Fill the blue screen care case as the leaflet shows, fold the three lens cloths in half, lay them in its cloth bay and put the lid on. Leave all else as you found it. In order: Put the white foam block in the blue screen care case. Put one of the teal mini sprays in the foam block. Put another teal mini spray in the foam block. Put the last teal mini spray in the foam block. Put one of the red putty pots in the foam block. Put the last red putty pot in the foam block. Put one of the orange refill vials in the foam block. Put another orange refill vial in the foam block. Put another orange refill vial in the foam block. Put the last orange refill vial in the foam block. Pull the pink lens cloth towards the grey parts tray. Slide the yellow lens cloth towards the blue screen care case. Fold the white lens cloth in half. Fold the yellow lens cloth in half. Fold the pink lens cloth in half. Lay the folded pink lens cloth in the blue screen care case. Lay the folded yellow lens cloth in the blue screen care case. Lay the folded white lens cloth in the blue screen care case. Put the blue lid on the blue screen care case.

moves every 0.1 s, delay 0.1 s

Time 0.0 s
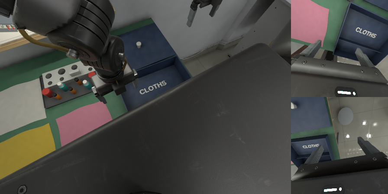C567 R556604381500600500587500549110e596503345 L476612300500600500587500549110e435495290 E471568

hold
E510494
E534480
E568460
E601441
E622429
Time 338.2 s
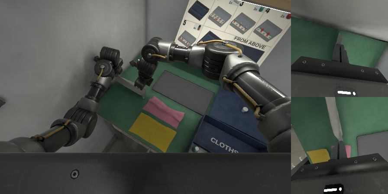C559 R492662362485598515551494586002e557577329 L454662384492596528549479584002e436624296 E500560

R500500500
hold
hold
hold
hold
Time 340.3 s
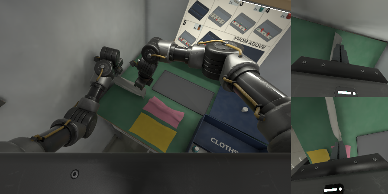C559 R492663362485598516551494586002e557577329 L454663385492596528549479584002e436624296 E500560

R494515489499500500500 L494516489
R490516484e495509495 L491516485499500500500
R489515482499500501500e493509496 L490515482
R489516481 L489516481499500500500
R490515482499500500500 L489516481499500501500
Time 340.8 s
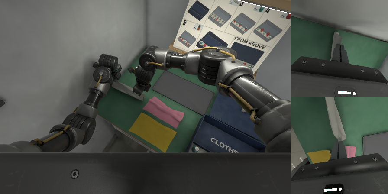C559 R489670357484598514551495586002e554582327 L451670379492596527549480585002e434628290 E500560

R489516481499500500500 L489516481
R489516481499500500500 L489516481498500500500
R489516480499500501500 L489516481
R489516480 L489515481499500500500
R489515481499500500500 L489516480499500501500
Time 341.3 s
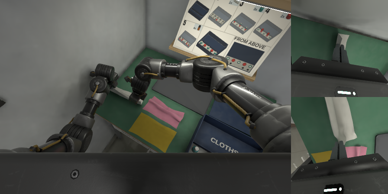C559 R484678348484598513551497586002e551588324 L446678370492596525549482585002e431633282 E500560

R489516481 L489516481
R489515482499500500500 L489516482499500500500
R489516481 L489516481499500500500
R489515481499500501500 L489515481499500500500
R489515480 L489515481499500501500
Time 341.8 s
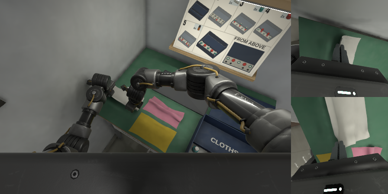C559 R479685339484598511551498586002e546594320 L441685361491597524549483585002e428637273 E500560

R490513482499500500500 L489514481498500501500
R489512482 L489512482497500501500
R490510485 L491510485497500501500
R493507488 L493507489
R497504494 L497504493499500501500
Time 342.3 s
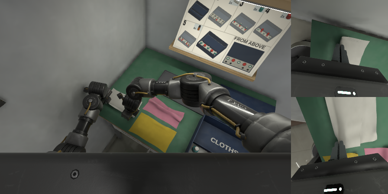C559 R474692331484598510551500586002e542599316 L436691353490597521550487586002e426639265 E500560

L499501497
hold
hold
R499500498500500500520 L499500499500500500520
R498500497500500500529 L498500497500500500530
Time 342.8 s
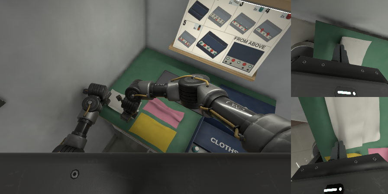C559 R473693329484598510551500586002e541600315 L435692351489597520550488586002e425639264 E500560

R497500495e497498500 L497500495
R497498495 L497499495
R498494497 L499494497
R501489500 L500489500
R503485504 L502485504
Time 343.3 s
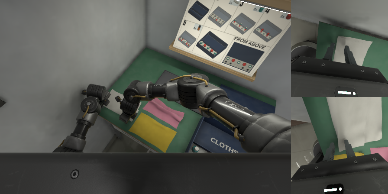C559 R472692327484598510551499586031e540600316 L434691350489597520550488586032e424640263 E500560

R504485507500500500494 L504485507499500500493
R507490512 L508489513498500501500
R511496517499500499487 L512496520495500502486
R515501523499500498500 L515502526494500503500
R515504526499500498496 L517504529493500503496
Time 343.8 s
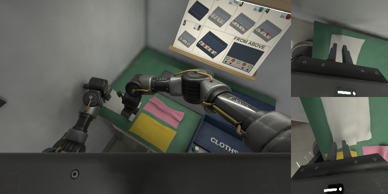C559 R475687333484598510551500586018e543596319 L437687356488598516550492586018e425638269 E500560

R514507523499500498500 L515505525494500502500
R511508517 L512507520496500501500
R506510509 L507510510498500501500
R502511503 L503511504
R500508500 L500508500
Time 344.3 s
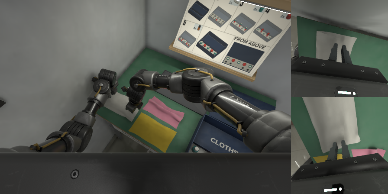C559 R480691341486599509551500586014e543595319 L442690365485598509550500587014e431632284 E500560

R500504500
hold
hold
hold
R499502499 L499502500
R499504498 L499505500
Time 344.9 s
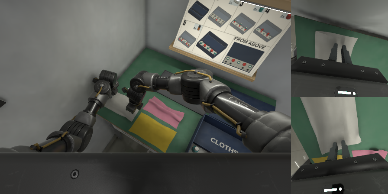C559 R480692341486599509551499586014e542596318 L442692365485598509550500587014e431631285 E500560

R498506497 L499506499
R499506497 L500506499
R499506498 L500506499
R500505500 L501505500
R501503503 L501503502
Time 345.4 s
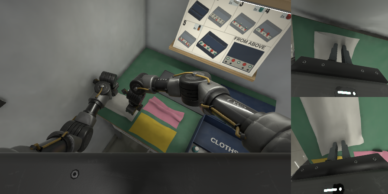C559 R480695340486599509551499586014e541598317 L442695365485598509550500587014e431631285 E500560

R502501506 L501501503
R503501508 L501500504
R503501508 L502500505
R504501509 L502500505
R504501509 L502500505
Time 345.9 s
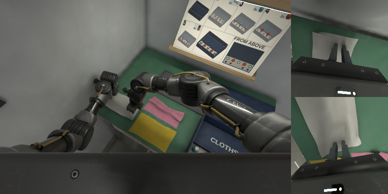C559 R480695343486599509551500586014e541598317 L443695366485598509550500587014e432631286 E500560

R504501509 L502500505
R504501509 L502500505
R504501509 L501500505
R504501509 L501500504
R504501509 L501500505
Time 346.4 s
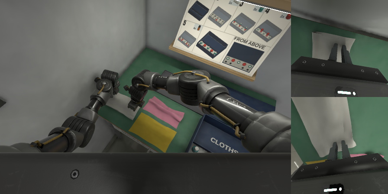C559 R482695347486599509551500586014e540597317 L443695368485598509550500587014e433629289 E500560

R504501509 L501500504
R504501509 L501500505
R504501509 L502500504
R504501509 L502500505
R503501508 L501500504
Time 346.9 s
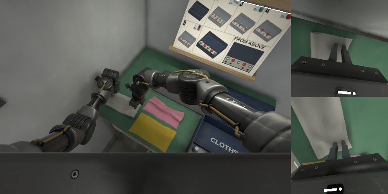C559 R484695350486599509551500586014e539596318 L444695370485598509550500587014e434628291 E500560

R502501505 L501500503
hold
R501501501
L500500500
hold
R501501501
R502500503
R502497504 L500496500
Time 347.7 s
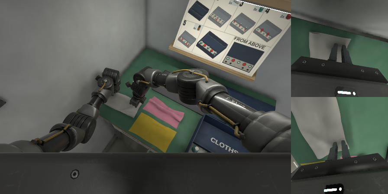C559 R484695352486599509551499586014e539596318 L444695371485598509550500587014e435627292 E500560

R502492503 L500491500
R500486500e506490508 L500486499
R500483497 L500484497
R500485494500498500500 L500485492501499499500
R500489489500496500500 L499489484502496498500
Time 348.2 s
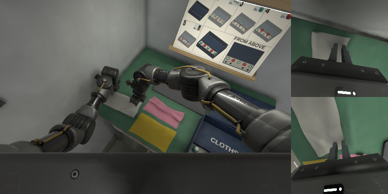C559 R485691353486599509551499586014e541593320 L444691371485598509550500587014e434628291 E500560

R500492484500493499500 L498493474502493497500
R500494477500491499500 L497495467503491497500
R500496473500489499500 L496496461504490497500
R500496472500489500500 L496497458505490497500
R500496471500489500500 L496496458505489496500
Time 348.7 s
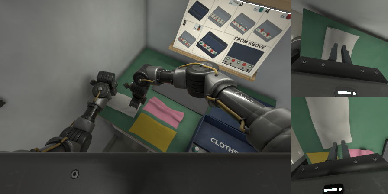C559 R484687344486599508540499591014e546592322 L443687359488598512540494591014e430635277 E500560

R500496471501489500500 L496496458504489496500
R500496472501489499500 L496496458504489496500
R500496472500489499500e503498502 L496497458504489496500e485508454
R499496471500489499500 L496497458505489496500e485506454
R500496472500489499500 L495497459505489496500
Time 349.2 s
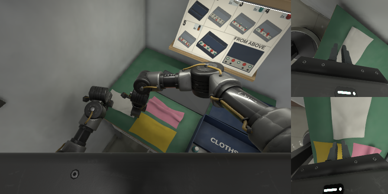C559 R484685331486599506523497597014e550592322 L441685339492598518523484596014e422641256 E500560

R500496473500490499500 L496496461504490497500
R500496477500491500500 L497497466503492497500
R500497481500492500500 L498498473502493498500
R500498487500494500500 L498499480502495498500
R500499492 L499499488
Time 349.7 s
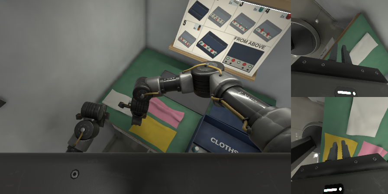C559 R484683319486599505507496600014e551592322 L440683322494597524507477597014e414641239 E500560

R500500496 L499499494
L500500499500499500500
L500500500
hold
B500500499
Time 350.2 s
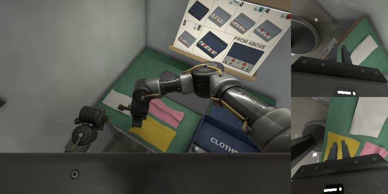C559 R484683317486599504505497600014e551592322 L439683319494597524504476597014e411640236 E500560

B499500492
B497500479
L501500500 B495500463
L502499500500501500500 B493500449
R502499500 B491501437
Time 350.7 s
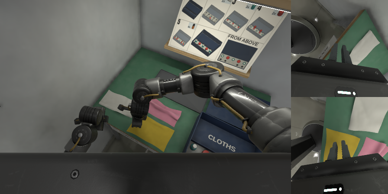C559 R485683317486599504505497600014e551592322 L439683319494597524504476597014e412640235 E500560

L502499500 B490501429
B489501425
R500500499 B489501424
B489501425
B490501431
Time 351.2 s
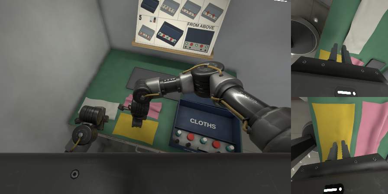C559 R484683317486599504505497600014e551592322 L440683319494597524504476597014e412640236 E500560

B491500439
B493500451
B495500466
B497500480
L498501500
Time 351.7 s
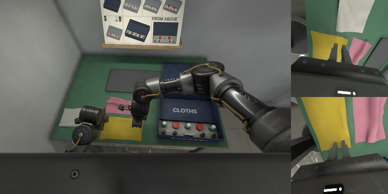C559 R484683317485599504505497600014e551592322 L439683319494597524504476597014e411640236 E500560

R498500500
hold
hold
R501500500
hold
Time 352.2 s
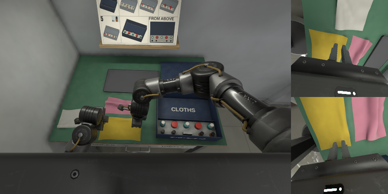C559 R484683317486599504505497600014e551592322 L439683319494597524504476597014e412640235 E500560

hold
hold
R500503500 L500503500498500500500
R500507500 L500507500495500500500
R501510500499499500500 L500511500493499500500
R501512501 L500513500492499501500
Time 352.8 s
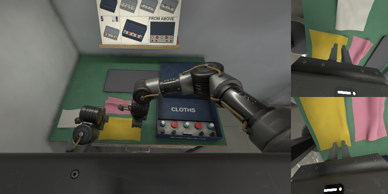C559 R484684317486599504505497600014e551593322 L439684319494597522504478597014e414641236 E500560

R501513501498499500500 L501513501491499501500
R500513501 L501513501490500500500
R500513500 L500513500491499500500
R500512500499499499500 L500513499491499500500
R501511500 L501510500493500501500
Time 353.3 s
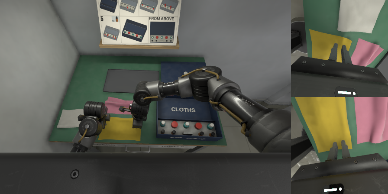C559 R485690318486599502504499600014e550596320 L439690319494600507503493600014e421642241 E500560

R500509500 L501508500495500500500
R500508500 L500507500
R500507500 L500507500
R500505502 L500506502
R500504504 L500504504
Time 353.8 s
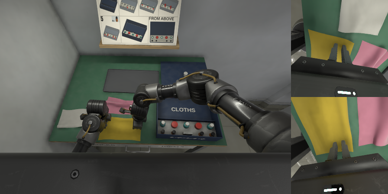C559 R485695318487599501503500600014e549598318 L440695319493600500503500600014e423642244 E500560

R500502508 L500502507
R501501509 L500501508
R501501511 L500501510
R501501511 L500501510
R500501511 L500501510
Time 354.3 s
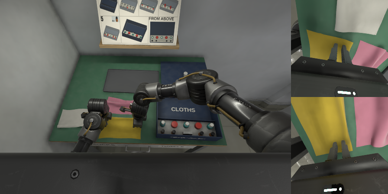C559 R485695321486599501503500600014e549598319 L440696322493600500503500600014e425642247 E500560

R500501509 L500501509
R500502507 L500501507
hold
hold
hold
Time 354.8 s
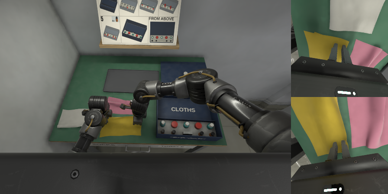C559 R484695324486599501503500600014e548597319 L440696325493600500503500600014e426642250 E500560

hold
R501497501 L500496501
R501492500 L500492501
R500489497 L499489497
R500490492 L500489491
R499491485 L500490483
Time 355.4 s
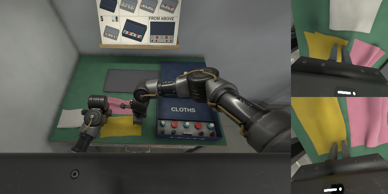C559 R485693323487599501503500600014e549596319 L440693325493600501503500600014e425642249 E500560

R499491480e502497502 L500491477
R498495477 L499495475
R498499479 L499499477
R499502482499500500500 L499502481499500500500
R500502487 L500503485
